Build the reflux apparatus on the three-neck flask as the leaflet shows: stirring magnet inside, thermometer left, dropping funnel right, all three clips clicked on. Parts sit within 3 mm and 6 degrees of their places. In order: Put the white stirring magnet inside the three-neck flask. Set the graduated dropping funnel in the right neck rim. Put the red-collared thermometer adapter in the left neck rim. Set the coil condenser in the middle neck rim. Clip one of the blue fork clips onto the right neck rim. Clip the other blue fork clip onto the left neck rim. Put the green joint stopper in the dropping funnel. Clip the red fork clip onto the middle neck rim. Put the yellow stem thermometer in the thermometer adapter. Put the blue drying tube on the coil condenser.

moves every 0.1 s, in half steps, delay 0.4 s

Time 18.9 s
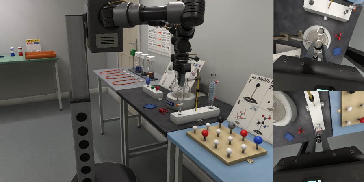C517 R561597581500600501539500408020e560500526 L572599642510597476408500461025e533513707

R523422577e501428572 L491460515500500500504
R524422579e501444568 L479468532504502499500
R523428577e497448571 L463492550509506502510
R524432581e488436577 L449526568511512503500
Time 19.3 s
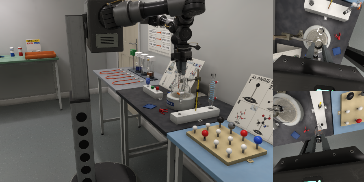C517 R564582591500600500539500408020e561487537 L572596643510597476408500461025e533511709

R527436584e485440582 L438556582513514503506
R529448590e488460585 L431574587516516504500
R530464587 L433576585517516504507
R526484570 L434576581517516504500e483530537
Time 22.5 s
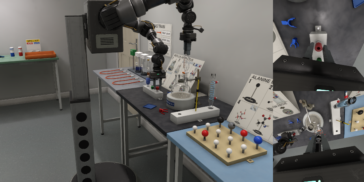C517 R577566631500600501538500408020e561475574 L537638687500600500401500486023e520533734

hold
R500502500500500500515 L500488500
R498500500 L500476500
L500462500
R500498500 L501452498e507462504
L508442492
R500496498 L514436482
R500490498 L527428468
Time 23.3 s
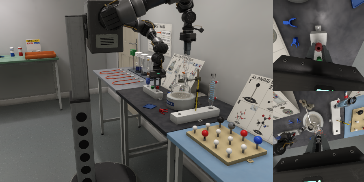C517 R577566631500600500538500408029e561475574 L537635687500600500401500487022e520530735

R500480498 L539424457
R500468500 L545422450
R503458497500498500503 L545422448
R524458482500494500500 L545424450e524440449
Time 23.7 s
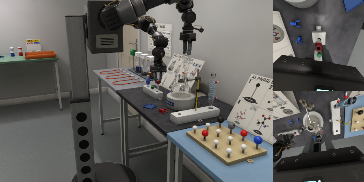C517 R577565631500600500538500408035e560475574 L540622685500600500401500486022e523521733

R547470464500490500509 L545424450e521436443
R569506446500486500500 L548430447e518432440
R584542434498484500506 L552436444e516442432
R587570429498482500500 L555450441e515458426
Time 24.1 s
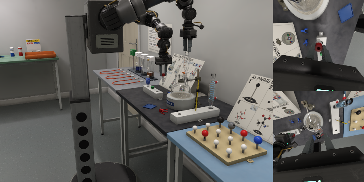C517 R578558630500600501539500408035e559470573 L549606675500600500401500486022e528509724

R581580430500480500504 L555464441
R572584433500480500500 L546484451
R564578436500484498500e520566483 L532494465
R551562450500488498500e517564485 L516500482
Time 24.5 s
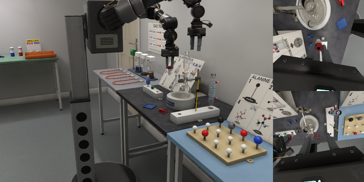C517 R593561619500600500548500413050e561475568 L559592663500600500401500486022e532497710

R536546464e512550489
R520522483500496498500e505524497
hold
R498500500
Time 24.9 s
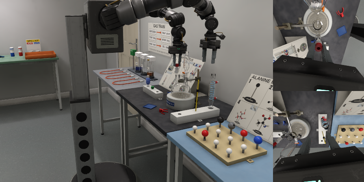C517 R607578605499600500559500419054e565488565 L568589654500600500401500486022e533497699

L498500500
R500502500 L500502498
R500514500 L500508500
R498530500 L500514502
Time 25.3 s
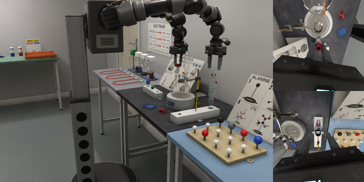C517 R611582601500600500562500421054e566491565 L568589654500600500401500486022e533497699

R499544502 L499522502
R500550502500502500485 L500526500
R500544500 L500528500
R500532500 L500526500
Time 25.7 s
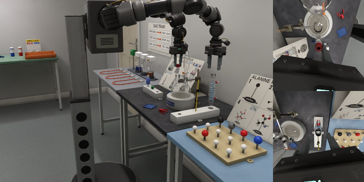C517 R611584601500600500561500421054e566493565 L568590654500600500401500487022e534498699

R500516500 L500522500
L498518499
L498510500
hold
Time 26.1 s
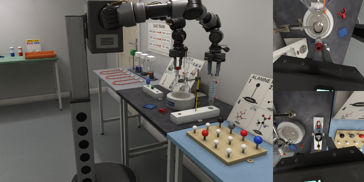C517 R611593602500600500561500421039e567499566 L568595654500600500401500486022e534502699

R500500500502500500480
hold
R500500500500500500500
hold
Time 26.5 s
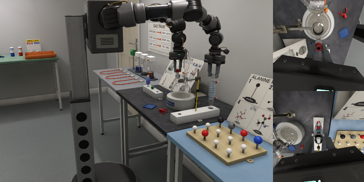C517 R611594602500600500561500421039e567499566 L568598654500600500401500486022e534504698

R500500502
hold
R500500500500500500494
hold
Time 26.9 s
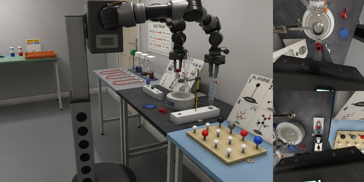C517 R611595602500600500561500421024e567499565 L568598654500600500401500486022e534504699

hold
L500502500502500500516
R500498500
R500488500 L500500500
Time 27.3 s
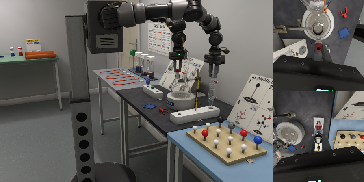C517 R611595602500600500561500421024e567499565 L568598654500600500401500486022e534504698

R500472500
R500454500
R499440502 L498496500
R492430510 L498488500
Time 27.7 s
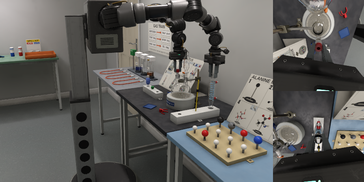C517 R611594602500600500561500421024e567499565 L568598654500600501401500486035e534504698

R483426523 L498480500
R474424544 L498466500
R468424560 L499460504498502500500
R465424573 L502468526498518500500
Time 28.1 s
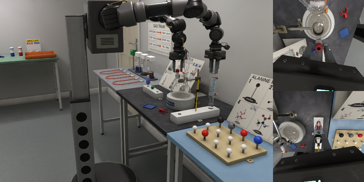C517 R611585602500600500561500421024e566492564 L568598654500600501401500486038e534503698

R464428577 L502494549500536502497
R463432582 L506538565500556502500e496502532
R463436582e472450563 L511578567500570500500
R463434582e467448566 L513604561500580498500
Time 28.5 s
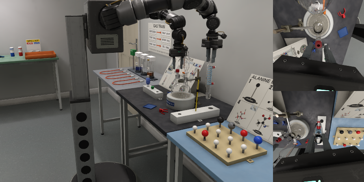C517 R605569611500600500561500421024e563482570 L568591654500600500401500488038e533498701

R459436576e466454562 L511610551500582498500
R450438572e462450555 L509612545500584500500e501576506
R440442565e463452542 L508614539500584500500e497590503
R426458543e474460511 L505610538500574498500e491596504
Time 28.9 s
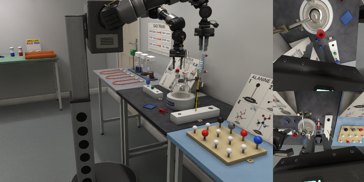C517 R598555628500600500561500421024e558472582 L570601667499600500405499531035e533503706

R417474521e480460484 L505604536500564498500e486594503
R426488500e488468470 L503584528500550498500e486580501
R445496487e499482469 L500558518500534498500e487556499
R470500487e503494479 L500530510
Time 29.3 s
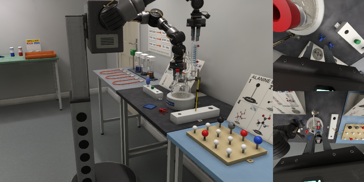C517 R587543642500600500561500421024e551463590 L571624676499600500438499579035e532520707

Re502498491 L501512504500506500500
hold
L500500500
hold
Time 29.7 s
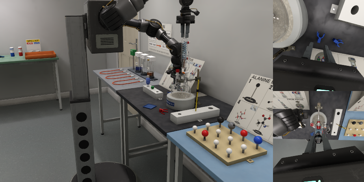C517 R573541643501600500561500421024e550458585 L572640682500600500466500594035e530532707

hold
L498498499
hold
hold
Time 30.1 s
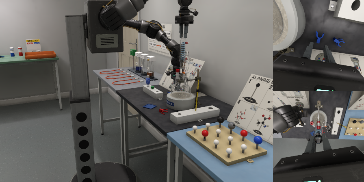C517 R573541642500600500561500421024e550458585 L572641682500600500467500594035e530532706

hold
R498506500 L500514498
R496514499500498500500 L500530498
R498524499 L500544498
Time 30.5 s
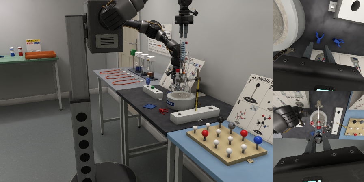C517 R573541642500600500561500421024e550458585 L572641682500600500467500594035e530532706

R500530500 L502548501501498498491e487550481
R500534500 L500544500
R498534500 L500532500
R498526500 L500516500
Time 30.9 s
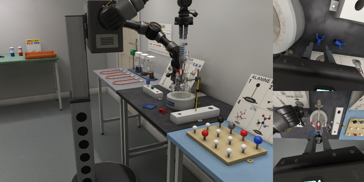C517 R572544642500600500561500421024e551460585 L572646682500600500467500594035e529537704

R498518499
R500508498
hold
hold
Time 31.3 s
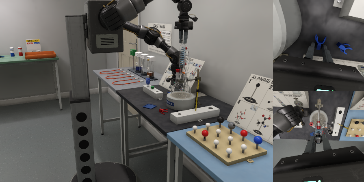C517 R572551642500600500561500421024e553464585 L572653682500600500466500594026e527544700

L500500500500500500474
hold
hold
hold
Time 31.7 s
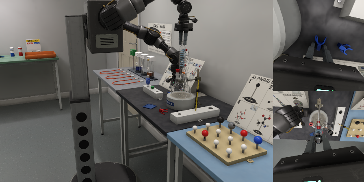C517 R572552642500600500561500421024e554465585 L572653682501600500466500594026e527544700

L500502500
hold
hold
R500502500500500500515 L500496500
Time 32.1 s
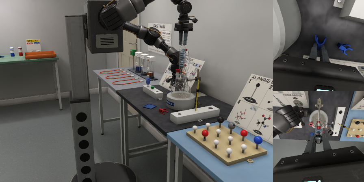C517 R572552642500600500561500421024e554465585 L572653682501600500466500594011e527544700

R500500500 L500490500
L502482500
L500478500500496500500
R498498500 L491478504500478502500
R498496500 L481484505500454502500
R500488500 L476488504500432502500
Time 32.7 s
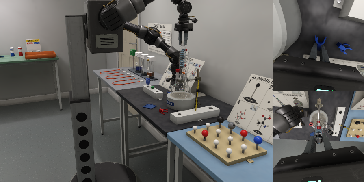C517 R572552642500600500561500421039e554465585 L572651682501600500466500594011e528542701

R500480500 L475492506502420501500
R500466500 L475494506502414501500
R501458496 L477494506502414501500
R510456473500504500500 L479494505504412499500
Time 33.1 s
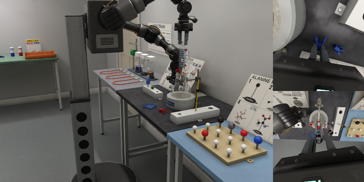C517 R572551642500600500561500421039e553464585 L569648683500600501440499580011e527541707

R521464443500506500500 L478494503504412499500
R537486408500510500500 L482494500502412500500
R548508387502512500500e512500406 L484494500502412500500e488514517
R554522377502514500500 L484496496504412499500e487514514
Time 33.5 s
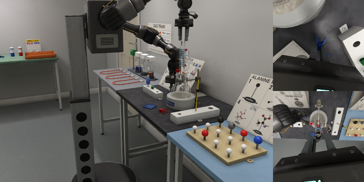C517 R573543640500600500561500421039e551460582 L564646684499600502405498530011e524545713

R552524380500514498500 L485500491501414498500e488520509
R553524382500514498500 L487502489501412498500
R554524386501514498500 L489504488501412498500
R556524385501516496500 L492508485499412496500
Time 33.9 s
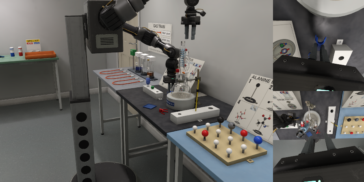C517 R582543619501600501554501416039e553459564 L561645684498600503405499468011e522548717

R557524383501514496500 L494512483499414496500
R556524385499512496500 L495512481499414496500
R552522394500512498500e494518450 L495512481499414496500
R543518415500510498500e495514464 L493514481497414497500
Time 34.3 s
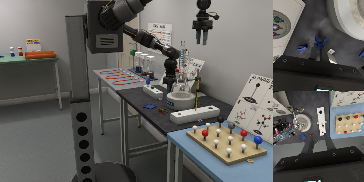C517 R593549595503600502545501411039e554464546 L558646682498600502443501418011e519554717

R531512441501506498500e496510474 L494514483498420499500
R515508467e499506486 L494514485500432498500
Re499500496 L495512487500450498500
L498514492500472500500
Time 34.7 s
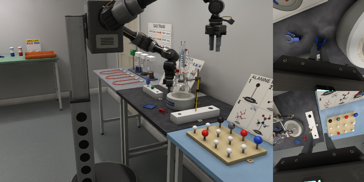C517 R604553573504600502537501407039e553468535 L557649677500600501502501400011e515560716

L500518498500490500500
L500512500
hold
hold
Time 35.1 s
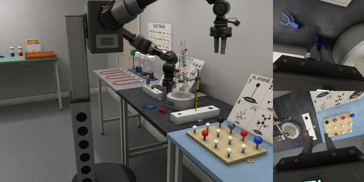C517 R606554568505600503536501407039e553469533 L556652675500600500539500408011e513564713

L500500500500500500517
hold
hold
hold
hold
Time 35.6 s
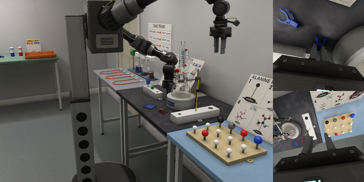C517 R606554569505600503536501407039e553469533 L556653675500600500539500408011e513564713

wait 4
L500498498
R500500500 L500498500503500489500
L500496502513500470500
L499496502521500451500e464524544
L500494500526500438500
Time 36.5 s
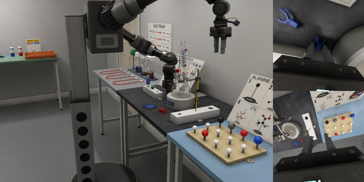C517 R606554569505600502536501407039e553469533 L557653675500600500539500408028e513564712

L498494500526500438500
L496496499522500449500e487506516
L498498499516500463496
L500500502509500477500
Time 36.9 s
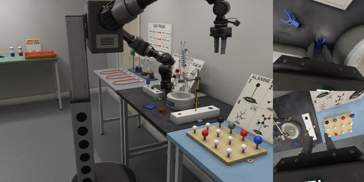C517 R606554569505600503536501407039e553469533 L557652675525596511539500408028e507569720

L500500502503500489472
hold
L500500500
hold
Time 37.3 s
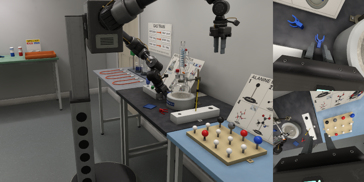C517 R606554569505600503536501407039e553469533 L556652675555580523539500408024e506569722

hold
hold
hold
hold
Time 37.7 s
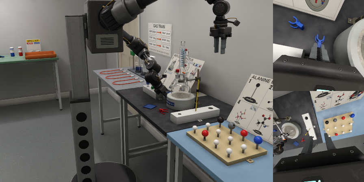C517 R606554569505600502536500407039e553469533 L556652675557579524539500408011e506568722

L502500500
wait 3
Le491508504
Le474522513
Le461530518
Le459532517
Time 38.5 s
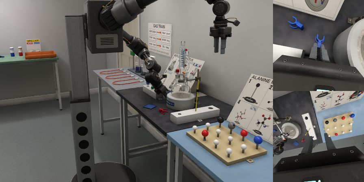C517 R606554569505600503536501407039e553469533 L557652675557579524539500408011e506568721

Le460528512
Le463526509
Le464526505
Le468526502
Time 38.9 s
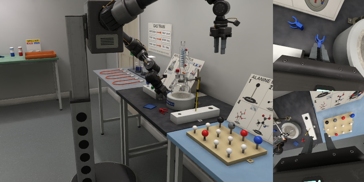C517 R606554569505600503536501407039e553469533 L557652675557579524539500408011e500574724

L500496500e473520500
L500488500e486508503
L500480500
L500472500
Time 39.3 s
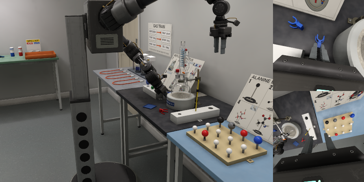C517 R606554569505600503536501407039e553469533 L557652675557579524539500408011e492580725

L496458499
L490440494
L478426479498502499500
L462418454495502495500
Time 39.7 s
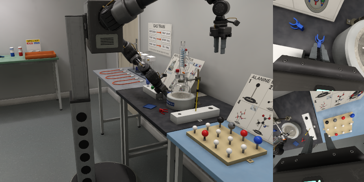C517 R606554569505600503536501407039e553469533 L557649675557579524539500408011e489581726

L450422432492502494500
L447434412493504496500
L450444399493504498500
L457452395495502497500
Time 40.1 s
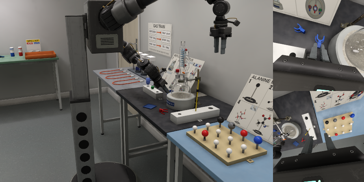C517 R606554569505600502536501407039e553469533 L554636672558579522538498408011e487582728

L471452392
L487452392502498501500
L514452400505498505500
L546450412507498504500
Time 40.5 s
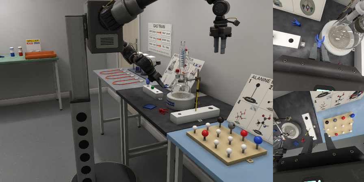C517 R606554569505600502536500407039e553469533 L543623654560578517536492407011e492583718

L573452438509496504500
L588456464507496502500
L586462483504498501500
L571470495
